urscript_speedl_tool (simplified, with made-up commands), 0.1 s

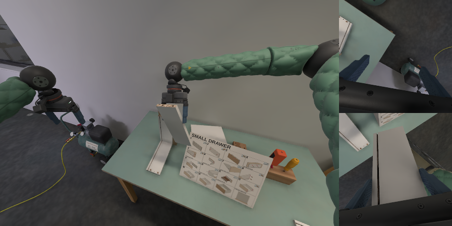R 21 364 411, -1 85 -52, 82 -29 -50, 100. L -466 379 411, 0 100 0, -100 0 0, 110. Base. Camera 801, 0 62 78, 100 0 0

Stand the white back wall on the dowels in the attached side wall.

right: speedl(in_tool([-0.002, -0.141, 0.199, 0.17, -0.06, -0.27]), a=5)
right: rq_move(47)
left: speedl(in_tool([0.000, 0.000, 0.000, 0.00, 0.00, 0.00]), a=5)
left: rq_move(0)
set_base([0.000, 0.000, 0.00])
